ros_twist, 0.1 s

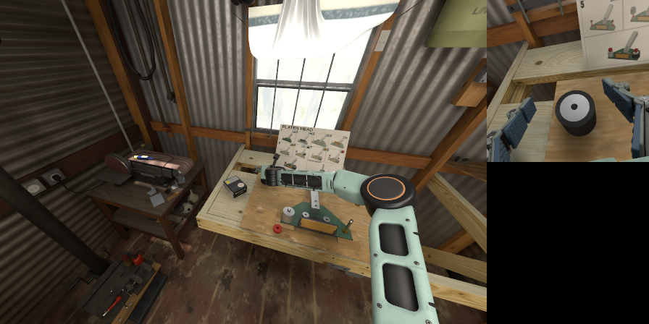R 692 448 115, 76 39 -52, 45 -89 -1, 110. Base. Camera -5 181 688, 69 43 -58, 53 -85 0

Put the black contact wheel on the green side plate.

twist: {linear: {x: 0.022, y: 0.005, z: -0.089}, angular: {x: -0.08, y: -0.04, z: 0.00}}
gripper: {position: 0.088}
cmd_vel: {linear: {x: 0.000, y: 0.000}, angular: {z: 0.00}}
